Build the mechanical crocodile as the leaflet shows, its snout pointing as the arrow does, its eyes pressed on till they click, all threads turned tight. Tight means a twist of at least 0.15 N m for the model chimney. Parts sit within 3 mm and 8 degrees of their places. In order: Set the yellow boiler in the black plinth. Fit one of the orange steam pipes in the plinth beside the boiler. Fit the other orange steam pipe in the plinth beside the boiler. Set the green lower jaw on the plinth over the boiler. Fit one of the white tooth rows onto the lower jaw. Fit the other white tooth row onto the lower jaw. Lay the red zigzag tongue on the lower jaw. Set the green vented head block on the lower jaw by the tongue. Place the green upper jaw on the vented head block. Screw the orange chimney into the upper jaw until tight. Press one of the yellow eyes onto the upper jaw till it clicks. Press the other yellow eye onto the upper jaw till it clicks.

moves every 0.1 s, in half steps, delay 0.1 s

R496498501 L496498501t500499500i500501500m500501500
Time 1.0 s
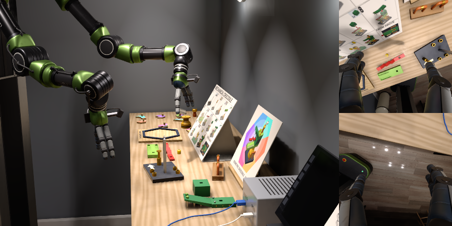C513 R438615613511599496537492408126t500425646i512574647m488574647e370544651 L509605728513599495461500408126t500575645i512426647m488426647e426542772

R494494500499510496500 L492492518497494493500t500491500i500509500m500509500
R485488499496526491500 L482482543493486481500t500488500i500512500m500512500
R473486497494546483500 L469480580489478470500t500489500i500511500m500511500
R463486497493562475500 L455484613486472464500t500489500i500511500m500511500
R453488494496574472500 L449494635488470468500t500489500i500511500m500511500
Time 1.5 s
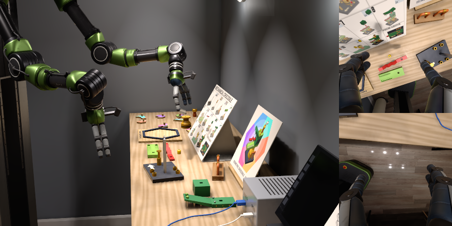C513 R436614612515598491521488403126t500425646i512574647m488574647e365549654 L507603736524597492469500405107t500563646i512438647m488438647e417549776

R448488492499578468500 L448502644490468478500t500489500i500511500m500511500
R444484489504580471500 L451510647494468489500t500489500i500511500m500511500
R444480487508580471500 L453516646500468500500t500494500i500503500m500503500
R441468486513580473500 L454518644504470505500t500494500i500505500m500505500
R437456486517580477500 L453520642507472506500t500497500
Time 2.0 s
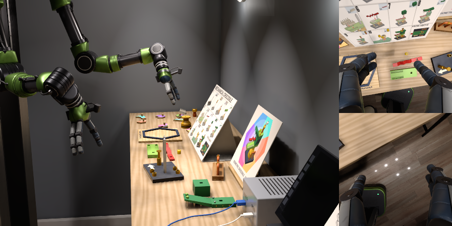C513 R426611610527594479463490408126t500425646i512574647m488574647e345561665 L498604766536593494490497401080t500549646i512452647m488452647e395561788

R430438486518580480500 L454520633507474506500t500496500i500504500m500504500
R427422483520582484500 L458520621504478505500t500497500
R423406482518582487500 L464520602503482501500t500487498i500509499m500509499
R422394480517582487500 L470518584502486499500t500500499i500500499m500500499
R419382479515580488500 L476516567t500494499i500507499m500507499
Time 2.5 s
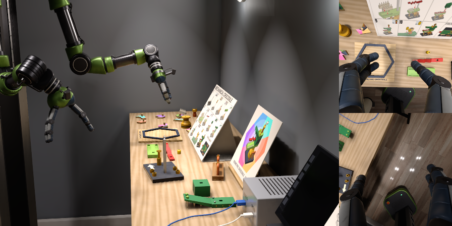C513 R413598607526594476421506439126t500425646i512574647m488574647e331565676 L491608790534594501506499400068t500542646i512457647m488457647e386564793

R418374480512576487500 L482514554t500506500i500498500m500498500
R416370481507572485500 L486510537t500504501
R413370480504566483500
R416378481502558484500
R420392481501548485500
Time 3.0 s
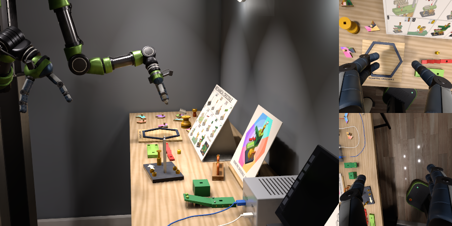C513 R396573603522593470402519489126t500425646i512574647m488574647e326566681 L487611801534594503509500400069t500544646i512458646m488458646e383564794

R430412484500534489500
R439430485500520494500
R448446488
R455458489
R467472493
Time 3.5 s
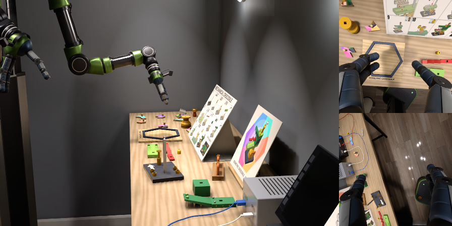C513 R381554600521591466404527512126t500425646i512574647m488574647e326566679 L487611801534594503509500400070t500544646i512458646m488458646e383564794

L498498501
R491494499500500500500
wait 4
R496500500 L496498501
hold
hold
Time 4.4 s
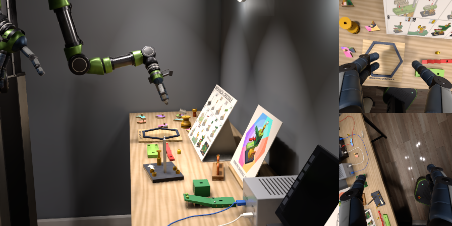C513 R378551599521591466404527512126t500425646i512574647m488574647e326566677 L487611801534594503509500400070t500544646i512458646m488458646e383564794

R496498501
L498498501
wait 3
B505500505
B514500514
B524499523
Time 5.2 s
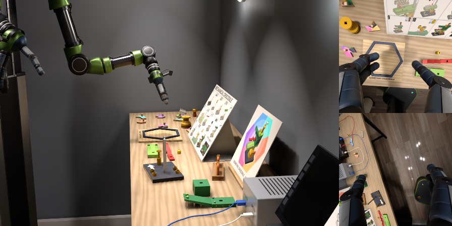C513 R378551599521591466404527512126t500425646i512574647m488574647e327566676 L487610801534594503509500400070t500544646i512458646m488458646e384564794

B532499530
B539500537
B545500544
B550500549
B554500552
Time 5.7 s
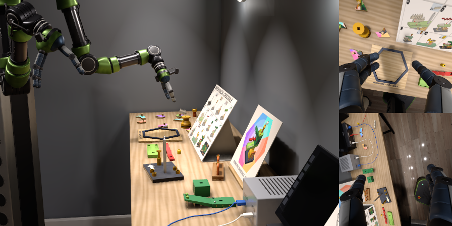C513 R414551599526591469404527500126t500425646i512574647m488574647e353566670 L496610814533594508522500403070t500544646i512458646m488458646e395564794

B556501553
B556501554
B554500553
B551500550
B547500546
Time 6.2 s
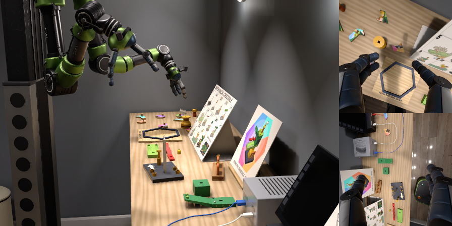C513 R471551611531592475406527480126t500425646i512574647m488574647e396566667 L508611837531594514542500409070t500544646i512458646m488458646e412564797

B541500540
B534500533
B526500526
B518499518
B509499508
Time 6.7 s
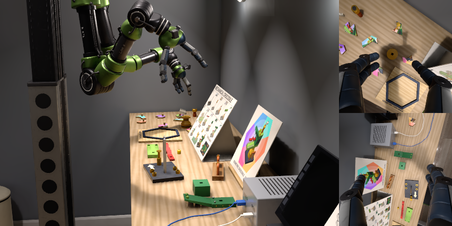C513 R506551624534592479409527468126t500425646i512574647m488574647e426566671 L513611854528594518553500415070t500544646i512458646m488458646e423564802

hold
hold
hold
hold
hold
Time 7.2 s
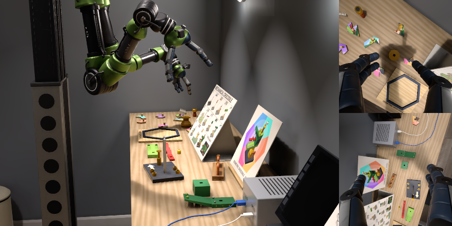C513 R511551627535591480410527466126t500425646i512574647m488574647e429566671 L512610857528594519555500417070t500544646i512458646m488458646e424564802

hold
hold
hold
hold
L494524500496500506500
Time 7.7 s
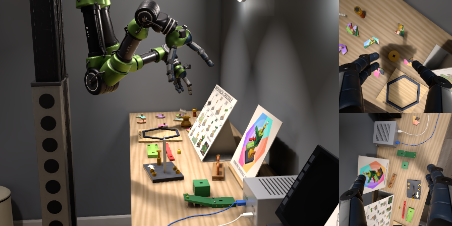C513 R512551627535592480410527466126t500425646i512574647m488574647e430566671 L513611857528594519555500417070t500544646i512458646m488458646e425564802

L490550502492498512500
L491574504487498518500
L491580505487498518500
L491576504486498518500
L493566503487498518500
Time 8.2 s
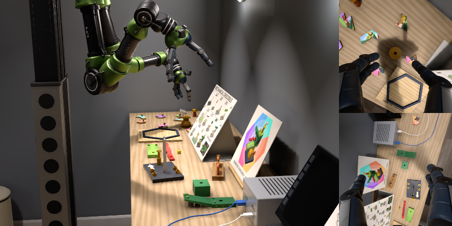C513 R512551627535592480410527466126t500425646i512574647m488574647e430566671 L512621857520597514556500417070t500544646i512458646m488458646e428563805

L494554502490498514500
L496542501493500509500
L498528501
L498514501499500503500
hold
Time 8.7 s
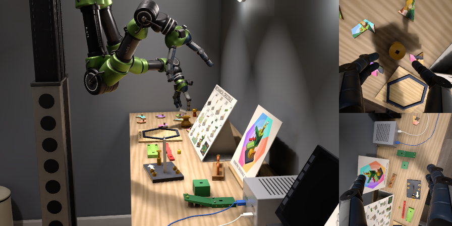C513 R512551627535591480410527466126t500425646i512574647m488574647e430566671 L511632858511599507557500418070t500544646i512458646m488458646e433561810

hold
hold
L506510500500492500500
L515526499500484500500
L519544499500480500500
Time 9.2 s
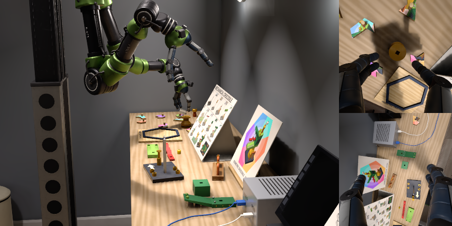C513 R512551627535591480410527466126t500425646i512574647m488574647e430566671 L511633858510599507558500418070t500544646i512458646m488458646e433561810

L517554500500482500500
L511552502500488500500
L505544502
L503526501
hold
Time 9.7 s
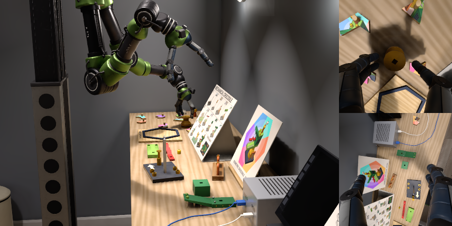C513 R512551627535592480410527466126t500425646i512574647m488574647e430566671 L514644858509599508566500425070t500544646i512458646m488458646e437559813

hold
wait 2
Lt500492499i500509500m500509500
Lt500488499i500512500m500512500
Lt500488500i500512500m500512500
Lt500488500i500512500m500512500
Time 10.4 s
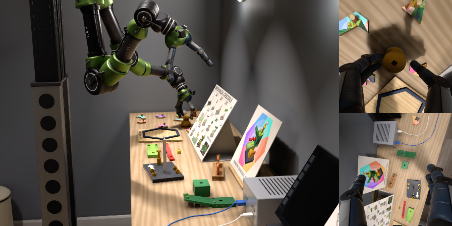C513 R512551627535592480410527466126t500425646i512574647m488574647e430566671 L515645858509599508566500425058t500538645i512464646m488464646e437559813

Lt500495500i500503500m500503500
Lm500502499
Lt500491497i500506498m500507498
Lt500483495i500513497m500513497
L498486501i500513497
L498462501t500482494i500516496m500517496
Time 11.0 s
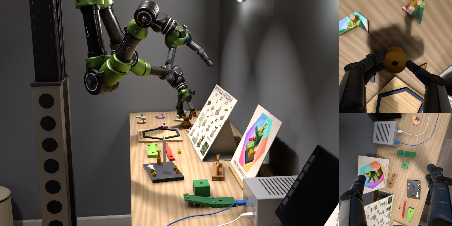C513 R512551627535592480410527466126t500425646i512574647m488574647e430566671 L514645858509599508566500425042t500530645i512471646m488470646e437559813

L498444501t500482495
L497436499
L497444499
L497464499
hold
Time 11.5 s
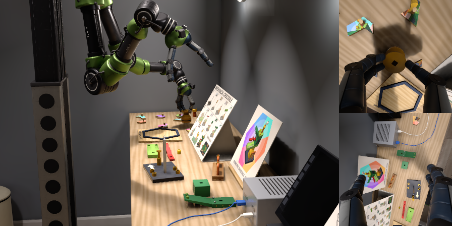C513 R512551627535591480410527466126t500425646i512574647m488574647e430566671 L515637858509599508566500425041t500529644i512471646m488471646e435560811

hold
hold
L497468486501506497500
L495436465502514495500
L490408433505526492500
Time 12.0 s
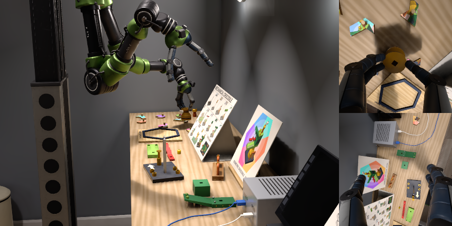C513 R512551627535592480410527466126t500425646i512574647m488574647e430566671 L514633858509599508566500425041t500529644i512471646m488471646e434561810

L485396405507536491500
L481396383508540488500
L479402371508542488500
L478412363506540489500
L478420357505538490500
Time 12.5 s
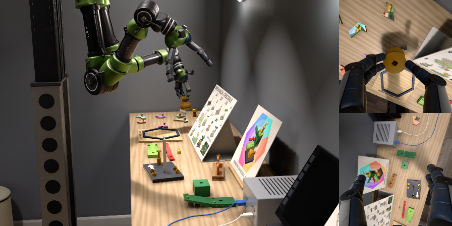C513 R512551627535591480410527466126t500425646i512574647m488574647e430566671 L512615842517598510549500413041t500529644i512471646m488471646e424565798

L478428352503538490500
L477434350500536489500
L478442348498536490500
L478448346497534493500
L479454343494534496500
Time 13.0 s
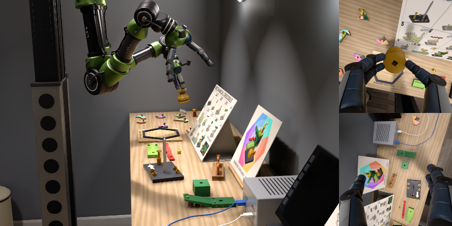C513 R512551627535592480410527466126t500425646i512574647m488574647e430566671 L508599812527596508524501403041t500529644i512471646m488471646e411566789

L479458343492534497500
L480464341493534498500
L480468341493534498500
L481474338492534501500
L481476338492532501500
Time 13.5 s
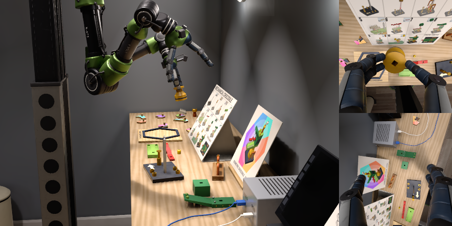C513 R512551627535592480410527466126t500425646i512574647m488574647e430566671 L503590776531595497498498400041t500529644i512471646m488471646e405566789

L482482336493532503500
L482486336495532504500
L482490336496532506500
L482494336498532507500
L482498336500532506500
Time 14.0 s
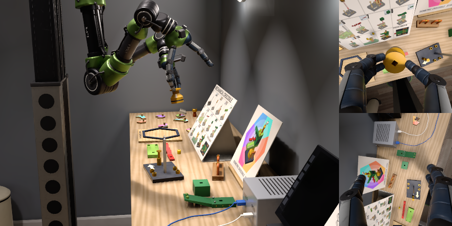C513 R512551627535592480410527466126t500425646i512574647m488574647e430566671 L499586746528595489478495403041t500529644i512471646m488471646e411566789

L482502334501532508500
L480508334504532509500
L480512334507532508500
L480518334509534507500
L479524337511534506500
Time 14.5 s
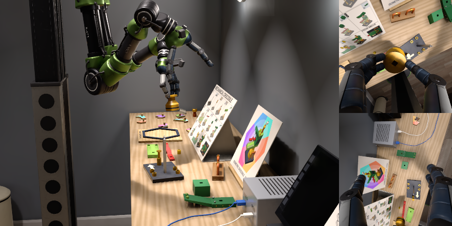C513 R512551627535592480410527466126t500425646i512574647m488574647e430566671 L495588709518597486455496411041t500529644i512471646m488471646e426564778

L478528348511534506500
L478532363511530506500
L478534386510526505500
L480534409508520503500
L484534435505514502500
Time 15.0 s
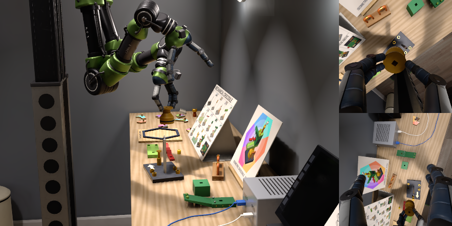C513 R512551626535592480410527466126t500425646i512574647m488574647e430566671 L490594679511599492436501423041t500529644i512471646m488471646e438557759

L488534457
L491524478
hold
hold
hold
